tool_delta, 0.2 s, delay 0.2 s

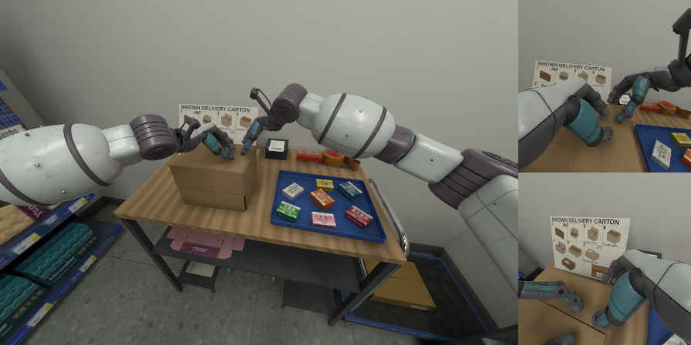R -52 330 597, -58 81 -10, 5 15 99, 76, tips 21 9 153, 30 105 154, 6 105 154. L -105 317 530, 62 75 22, 11 19 -98, 27, tips 23 -34 153, 30 -82 155, 5 -82 155. Base. Camera 535, 0 61 79, 100 0 0

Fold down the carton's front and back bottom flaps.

R495502470499498500491t500507499i500496500m500497500 L497500503500500500499t494501501i500500500m500501499 B500500500
